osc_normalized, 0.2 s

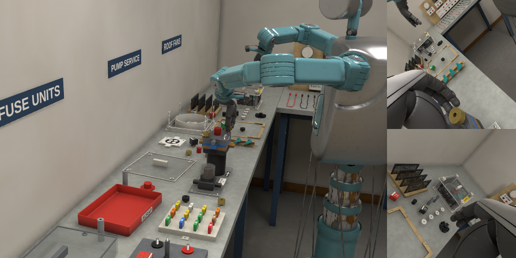R 427 -361 269, 0 0 -100, 26 -97 0, 96, tips 15 -12 123, 24 105 124, 6 106 125. L 451 164 183, 0 0 -100, -3 100 0, 30, tips 15 -24 124, 24 -69 126, 7 -69 125. Base. Camera 166 1733 699, 25 -92 -32, -96 -27 4

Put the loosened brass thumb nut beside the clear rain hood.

[0.000, 0.000, 0.000, 0.000, 0.000, 0.000, -1.00, 0.000, 0.000, 0.000, 0.000, 0.000, 0.000, 0.000, 0.000, 0.000, 0.002, 0.005, 0.000, 0.004, 0.003, -0.633, 0.38, 0.000, 0.000, 0.000, 0.000, 0.000, 0.000, 0.000, 0.000, 0.000, 0.000, 0.000, 0.000]
